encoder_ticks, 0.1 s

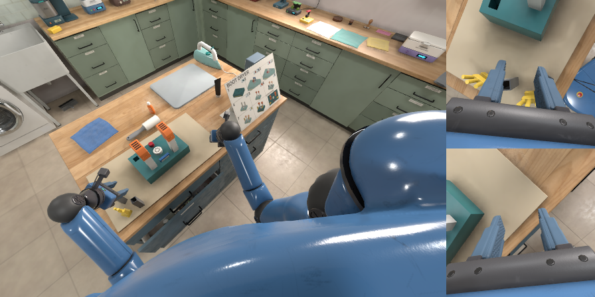R joints -6 4 116 0 -90 -158, 544 -169 1036, 50 5 -86, -23 -96 -19, 52. L joints 23 -6 130 21 -99 112, 449 283 1053, 49 -18 -85, -73 -63 -28, 44. Torso joints 798. Base. Camera 94 -25 1710, 49 -19 -85, -36 -93 0
1984,2090,3371,2050,1029,248,52,2306,1979,3526,2289,918,3324,44,798,0,0,2048

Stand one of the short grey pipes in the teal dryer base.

1983,2089,3371,2049,1029,249,52,2391,2046,3422,2323,847,3430,44,798,0,0,2048
